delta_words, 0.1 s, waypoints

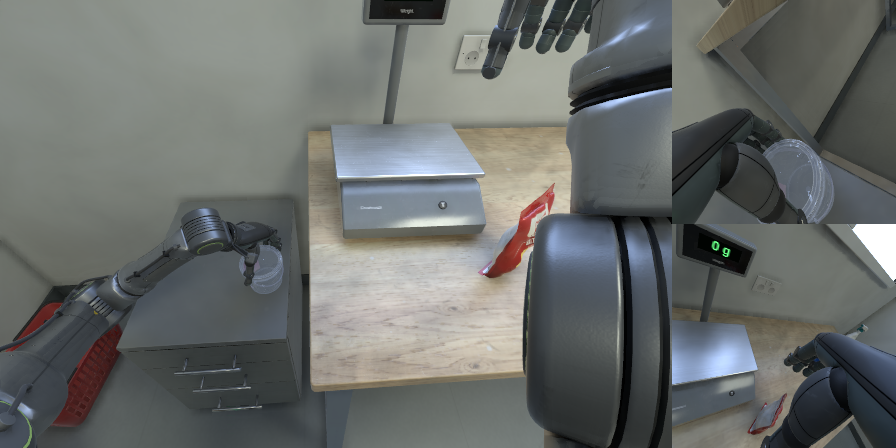R 202 96 372, 0 100 0, 66 0 75, 114, tips 18 -13 147, 25 124 148, 5 125 149, -15 125 145, -33 123 122. L -184 653 500, 0 100 0, -44 0 -90, 110, tips 18 10 148, 25 -117 149, 5 -118 150, -15 -113 145, -33 -112 128. Camera 756, 1 71 70, 100 -2 0

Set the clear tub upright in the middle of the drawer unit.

R up 1 near 1 tipaway 0 L left 27 up 18 away 17 tipaway 0 close 14t499487503i499506501m500503500r500503501l500498499
